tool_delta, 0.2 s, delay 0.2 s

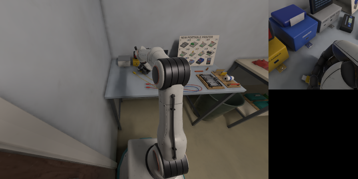R 69 554 778, -38 89 27, 87 24 43, 0, tips 25 59 151, 27 78 153, 9 62 97, -14 57 87, -30 57 78. Base. Camera 562, 0 73 68, 100 0 0

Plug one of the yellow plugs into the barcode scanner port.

R500500500500500500502t499490505i498506504m500500507r500500507l499500505 B500500500
